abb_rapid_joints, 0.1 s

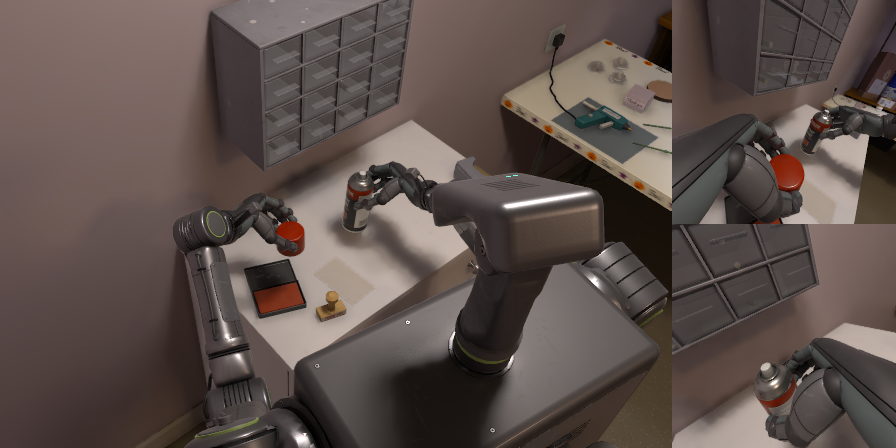R joints 13 24 103 29 -53 64, 713 -309 150, 46 67 -59, 82 -57 0, 55, tips 18 20 148, 25 92 149, 5 93 150, -15 87 145, -33 88 130. L joints 34 -10 89 37 -84 14, 651 -91 188, -29 -65 -70, -91 40 0, 55, tips 18 -20 148, 25 -92 149, 5 -93 149, -15 -86 144, -33 -89 130. Torso joints 872. Camera -179 347 1209, 57 -38 -73, -51 -86 5
T_ROB_R: MoveAbsJ [13.1,23.9,103.4,28.9,-52.5,63.8], vmax, fine, tool0;
T_ROB_R: g_MoveTo 55.3;
T_ROB_R: Set_thumb [17.7,19.5,148.0];
T_ROB_R: Set_index [24.8,92.3,149.2];
T_ROB_R: Set_middle [4.8,92.8,149.5];
T_ROB_R: Set_ring [-15.1,87.1,145.0];
T_ROB_R: Set_little [-33.1,88.2,130.3];
T_ROB_L: MoveAbsJ [33.7,-9.6,89.1,37.2,-83.9,13.6], vmax, fine, tool0;
T_ROB_L: g_MoveTo 54.9;
T_ROB_L: Set_thumb [17.9,-19.7,147.9];
T_ROB_L: Set_index [25.0,-91.8,149.1];
T_ROB_L: Set_middle [4.9,-93.0,149.3];
T_ROB_L: Set_ring [-15.1,-86.3,144.4];
T_ROB_L: Set_little [-33.0,-88.7,130.2];
Set_torso [871.6];

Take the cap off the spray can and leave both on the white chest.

T_ROB_R: MoveAbsJ [14.9,28.5,95.9,27.6,-47.1,68.6], vmax, fine, tool0;
T_ROB_R: g_MoveTo 39.9;
T_ROB_R: Set_thumb [19.7,40.6,144.0];
T_ROB_R: Set_index [23.9,81.3,147.2];
T_ROB_R: Set_middle [4.9,84.0,147.5];
T_ROB_R: Set_ring [-14.6,84.5,144.4];
T_ROB_R: Set_little [-33.0,88.8,130.3];
T_ROB_L: MoveAbsJ [33.7,-10.1,79.7,35.5,-73.4,10.3], vmax, fine, tool0;
T_ROB_L: g_MoveTo 39.5;
T_ROB_L: Set_thumb [18.0,-38.7,144.9];
T_ROB_L: Set_index [24.2,-80.1,147.5];
T_ROB_L: Set_middle [5.3,-85.0,147.5];
T_ROB_L: Set_ring [-14.9,-85.3,144.2];
T_ROB_L: Set_little [-32.9,-88.5,130.2];
